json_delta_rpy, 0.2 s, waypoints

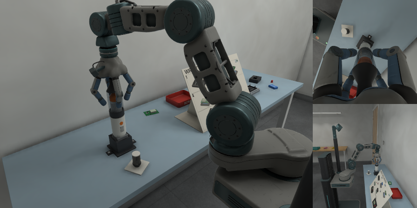R 543 285 987, 0 0 -100, 98 -18 0, 67, tips 0 -43 157, 42 0 157, 0 43 157, -42 0 157. Camera -111 568 1322, 72 -52 -46, -59 -80 -3

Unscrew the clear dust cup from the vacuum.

{"arm": {"position": {"x": -0.2, "y": 0.2, "z": -0.2}, "rotation": {"roll": 0.0, "pitch": 0.0, "yaw": -15.9}, "grip": 0.41, "thumb": {"thumb_x": 0.0, "thumb_y": -0.2, "thumb_z": 0.0}, "index": {"index_x": 0.5, "index_y": 0.0, "index_z": 0.0}, "middle": {"middle_x": 0.0, "middle_y": 0.6, "middle_z": -0.1}, "ring": {"ring_x": 0.3, "ring_y": 0.0, "ring_z": -0.1}}}
